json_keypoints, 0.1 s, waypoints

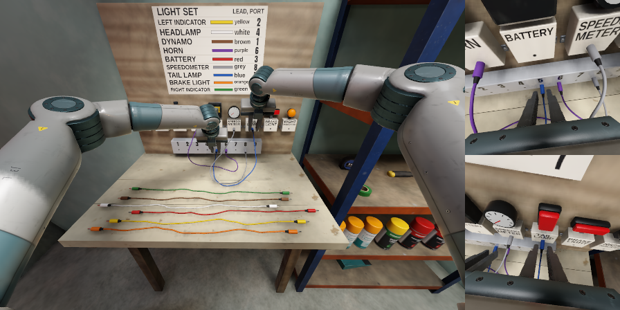R 837 -103 183, 57 -1 -82, -2 -100 0, 22. L 827 79 70, 57 -1 -82, -1 -100 0, 22. Base. Camera 148 -1 447, 86 -1 -51, -1 -100 0
{"right": {"points": [767.7, -101.6, 280.9, 837.2, -82.1, 182.7, 836.3, -124.4, 182.8]}, "left": {"points": [758.6, 79.9, 168.0, 827.1, 57.5, 69.7, 827.7, 99.9, 69.7]}, "base": [0.0, 0.0, 0.000]}

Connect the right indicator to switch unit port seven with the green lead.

{"right": {"points": [704.0, -113.2, 299.9, 775.7, -111.3, 201.5, 764.4, -152.1, 201.6]}, "left": {"points": [664.5, 90.1, 230.8, 732.8, 67.7, 132.4, 733.5, 110.1, 132.3]}, "base": [-0.5, 0.1, 0.000]}
